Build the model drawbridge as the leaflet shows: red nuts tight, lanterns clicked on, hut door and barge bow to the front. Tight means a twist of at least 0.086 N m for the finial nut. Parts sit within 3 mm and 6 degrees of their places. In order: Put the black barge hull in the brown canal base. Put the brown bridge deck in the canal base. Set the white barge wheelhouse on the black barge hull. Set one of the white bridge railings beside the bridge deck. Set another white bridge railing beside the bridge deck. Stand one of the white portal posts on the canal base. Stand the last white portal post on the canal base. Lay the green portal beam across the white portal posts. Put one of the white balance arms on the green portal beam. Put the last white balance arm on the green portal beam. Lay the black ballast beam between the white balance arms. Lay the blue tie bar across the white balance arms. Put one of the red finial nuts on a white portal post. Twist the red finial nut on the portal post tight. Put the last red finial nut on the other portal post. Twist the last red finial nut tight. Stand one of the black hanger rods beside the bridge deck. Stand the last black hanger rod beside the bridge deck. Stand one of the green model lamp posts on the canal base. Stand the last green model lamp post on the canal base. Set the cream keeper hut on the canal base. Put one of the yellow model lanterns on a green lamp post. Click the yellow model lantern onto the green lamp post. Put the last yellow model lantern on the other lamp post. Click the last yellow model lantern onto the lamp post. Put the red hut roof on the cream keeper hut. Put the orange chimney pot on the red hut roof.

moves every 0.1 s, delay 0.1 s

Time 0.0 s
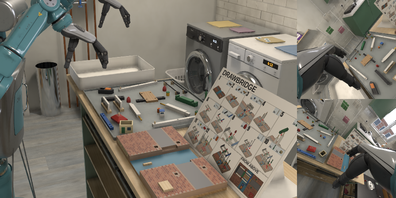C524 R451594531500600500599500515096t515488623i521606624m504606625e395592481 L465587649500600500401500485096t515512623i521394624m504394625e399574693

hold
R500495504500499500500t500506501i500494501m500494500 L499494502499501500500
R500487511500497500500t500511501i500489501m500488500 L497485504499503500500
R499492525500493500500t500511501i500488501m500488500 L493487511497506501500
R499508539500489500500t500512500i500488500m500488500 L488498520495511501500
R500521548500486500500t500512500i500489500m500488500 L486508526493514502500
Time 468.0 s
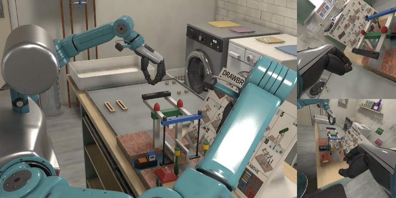C524 R539599422466593515539500592032t515523624i521570625m504570625e507600356 L505620562501600502401501514002t516461624i522448624m504442626e415599576

L493492446500501500500
L496491446500501499500
L498491446
L501492446
L504492446500500500500e524480484
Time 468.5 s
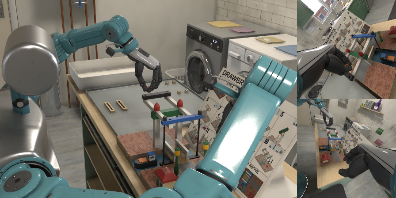C524 R539599422466593515539500592032t515523624i521570625m504570625e507600356 L501615533502600502401502514002t516461624i522448624m504442626e419592573

L506492446e526478480
L508492446500500499500e528480477
L511492447e529480473
L513491448500501499500
L512491447i499506498m501511495
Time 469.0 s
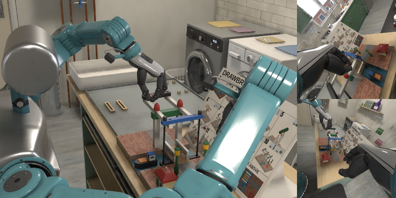C524 R539599422466593515539500592032t515523624i521570625m504570625e507600356 L505611503503600503401503514002t516461624i522448624m504442626e434581561

L512493447
L513495448501500499500e525484460
L512500451e522487460
L510510456e520495466
L508521466e517502476
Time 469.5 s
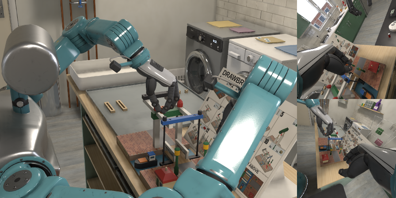C524 R539599422466593515539500592032t515523624i521570625m504570625e507600356 L511608475504600505401503515002t516461624i521448625m505442626e448572539

L505530479
L502535489
L501537496
L500538499
L500538500e507512502
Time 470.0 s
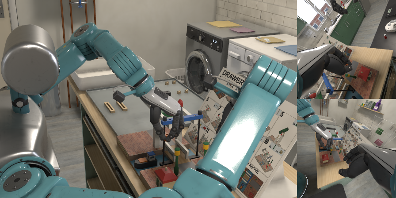C524 R539599422466593515539500592032t515523624i521570625m504570625e507600356 L513624464504600504401504515002t516461624i521448625m505442626e456577532

L500533500
L499525500
L500517500
L500512500
L500507501
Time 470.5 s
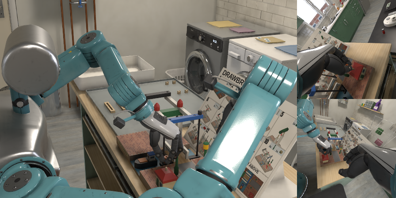C524 R539599422466593515539500592032t515523624i521570625m504570625e507600356 L513640464504600504401504515002t516461624i521448625m505442626e459582533

Lt499485495m500511494
hold
L500500500
hold
hold
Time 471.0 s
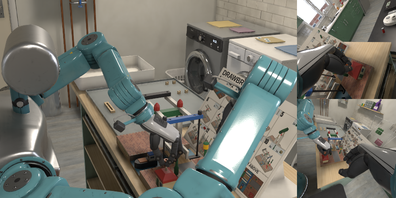C524 R539599422466593515539500592032t515523624i521570625m504570625e507600356 L513641464504600504401504515002t516462624i521448625m504443625e459583534

L500502500498500499500
L499503500496500498500
L499505500
L500505500
L501506500
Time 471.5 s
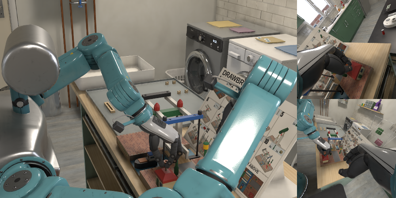C524 R539599422466593515539500592032t515523624i521570625m504570625e507600356 L513643464506600501401506515002t516462624i521448625m504443625e459585535

L500507500
L500506500
L500505500
hold
hold
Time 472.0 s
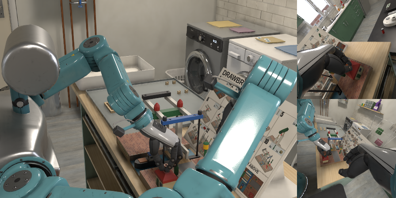C524 R539599422466593515539500592032t515523624i521570625m504570625e507600356 L513646464506600501401506515002t516462624i521448625m504443625e460586535

hold
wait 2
Lt499492497i500502499m501506497
Lt500501500i500501500m500501500
Li500499500m500499500
Lt500501500i500498500m500498500
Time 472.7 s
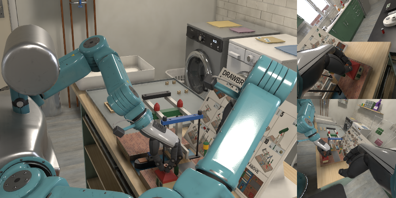C524 R539599422466593515539500592032t515523624i521570625m504570625e507600356 L513646464506600501401506515003t516463624i522447625m504442625e460586535

Lt500502500i500498500m500498500
Lt500503500i500497500m500497500
Lt500506500i500491500m500494500
Lm500496500
Lt499503500m500499500
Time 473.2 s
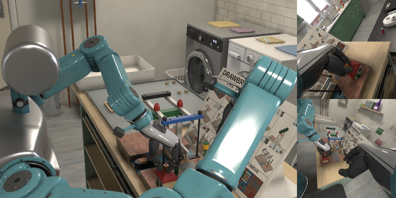C524 R539599422466593515539500592032t515523624i521570625m504570625e507600356 L513646464506600501401506515012t516467624i522443625m503438625e460587535

hold
L500494500t500503500i500497501m501498500
L500484500t500503500e495491501
L500472500t500503500e492485500
L500461501m500499500e490483500
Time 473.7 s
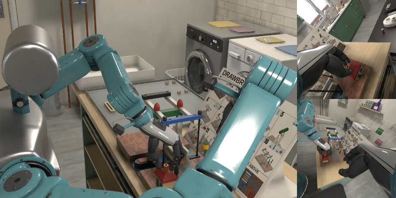C524 R539599422466593515539500592032t515523624i521570625m504570625e507600356 L513643464506600501401506515022t515471624i522435626m504434625e459585535

L498457508499501500500t500505500i500495500m500496500e485483507
L494459519497502501500t500510500i500490500m500490500
L490466531496503502500t500515500i499485500m500486500
L487476542495504502500t500514500i499486500m500486500
L486484547494504503500
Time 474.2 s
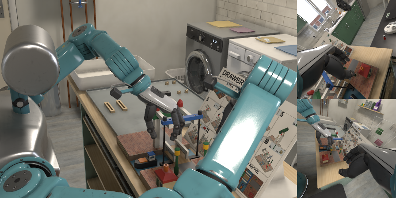C524 R539599422466593515539500592032t515523624i521570625m504570625e507600356 L511622472505600497402505517042t515481624i521425626m504425625e451578543

L486487549494504503500e468514539
L486487549494504503500
L485486548494504503500
L485487549495504503500
L486486549495504503500
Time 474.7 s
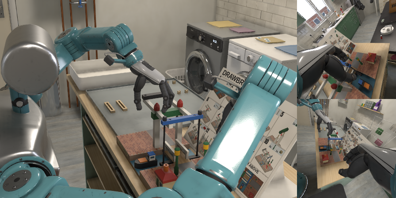C524 R539599422466593515539500592032t515523624i521570625m504570625e507600355 L503614498500599485403503524059t515490624i521416626m504416625e434587564

L486486548494504503500e473514517
L485486548494505503500e474510513
L485487548495505503500
L486487548495504503500
L486486548494504503500
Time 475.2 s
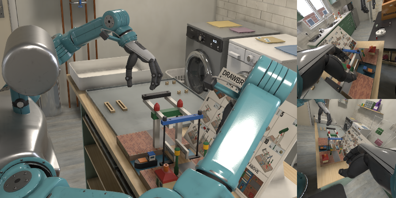C524 R539599422466593515539500592032t515523624i521570625m504570625e507600356 L495606524493597475405502532060t515490624i521416626m504416625e419594573

L486487548494504504500
L487488543495504503500
L490491534497503502500
L493494522498502502500e499497499
hold
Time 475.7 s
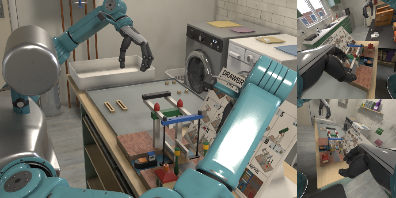C524 R539599422466593515539500592032t515523624i521570625m504570625e507600356 L488600547487593466408501539060t515490624i521416626m504416625e416597575

hold
hold
L501500500
hold
hold
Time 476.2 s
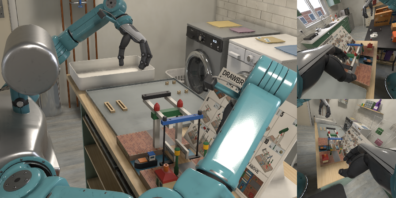C524 R539599422466593515539500592032t515523624i521570625m504570625e507600356 L488599550485593465408500540060t515490624i521416626m504416625e416596575

hold
hold
hold
hold
hold
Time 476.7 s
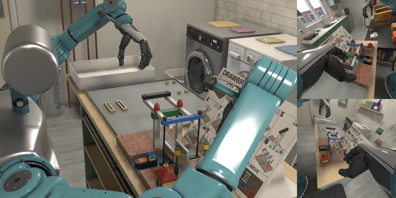C524 R539599422466593515539500592032t515523624i521570625m504570625e507600356 L488599550485593465408500539060t515490624i521416626m504416625e416596575

hold
hold
hold
hold
hold
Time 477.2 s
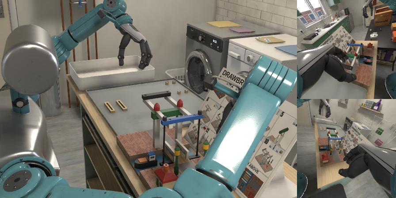C524 R539599422466593515539500592032t515523624i521570625m504570625e507600356 L488599550485593465408500539060t515490624i521416626m504416625e416596575

done
